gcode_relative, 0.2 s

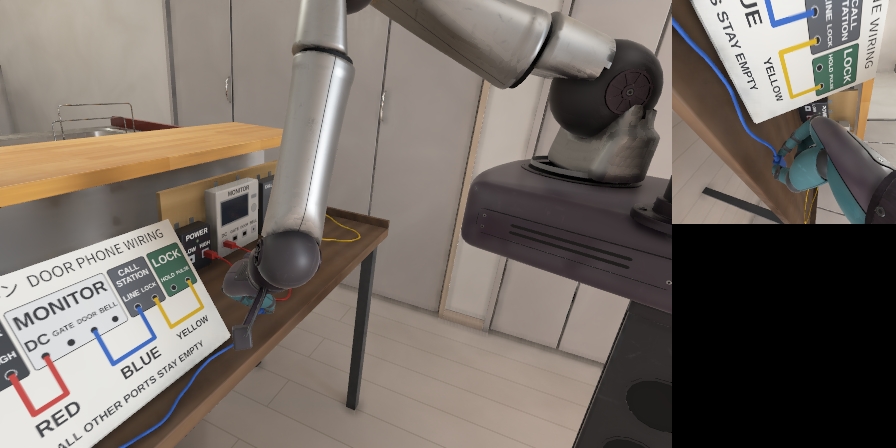R 429 239 745, 20 -58 -79, 95 32 0, 4, tips 15 33 124, 16 59 126, 6 44 68, -10 40 60, -21 40 54. Camera -34 601 1127, 60 -71 -36, -74 -67 7

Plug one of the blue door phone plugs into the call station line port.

G91 G1 X14.5 Y-40.7 Z5.5 A0.1 B-0.1 C7.2 S0.0
M100 (ring) 0.1 1.0 -0.6
M100 (little) -0.3 0.9 0.0
